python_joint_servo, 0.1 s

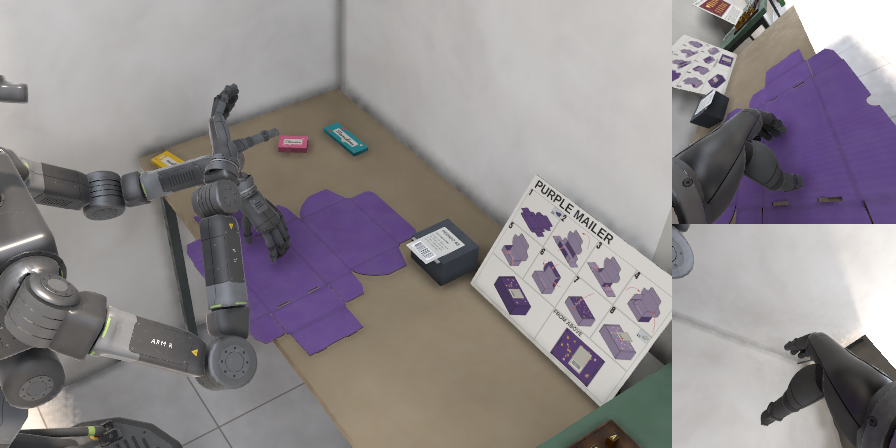R joints 54 24 -41 116 24 -25 -46, 542 16 1223, 96 23 15, -27 90 33, 96, tips 15 -12 123, 21 106 124, 4 106 125, -13 107 122, -28 104 102. L joints 47 11 -31 69 57 -79 -48, 554 54 814, 0 0 -100, -28 96 0, 73, tips 15 -3 125, 21 -91 126, 4 -90 125, -12 -92 122, -28 -93 108. Torso joints 290. Base. Camera -50 -1238 2166, 40 63 -67, 84 -54 0
right.servo_j([0.947, 0.424, -0.724, 2.017, 0.419, -0.428, -0.807])
right.gripper.move(0.096)
right.move_thumb(0.015, -0.012, 0.123)
right.move_index(0.021, 0.106, 0.124)
right.move_middle(0.004, 0.106, 0.125)
right.move_ring(-0.013, 0.107, 0.122)
right.move_little(-0.028, 0.104, 0.102)
left.servo_j([0.825, 0.190, -0.544, 1.205, 0.999, -1.381, -0.841])
left.gripper.move(0.073)
left.move_thumb(0.015, -0.003, 0.125)
left.move_index(0.021, -0.091, 0.126)
left.move_middle(0.004, -0.090, 0.125)
left.move_ring(-0.012, -0.092, 0.122)
left.move_little(-0.028, -0.093, 0.108)
torso.move(0.290)
base.move(0.000, 0.000, 0.000)

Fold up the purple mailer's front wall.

right.servo_j([0.815, 0.461, -0.665, 2.069, 0.643, -0.686, -0.678])
left.servo_j([0.825, 0.190, -0.544, 1.203, 0.999, -1.381, -0.841])
left.move_thumb(0.015, -0.002, 0.125)
left.move_middle(0.004, -0.091, 0.125)
left.move_ring(-0.012, -0.091, 0.122)
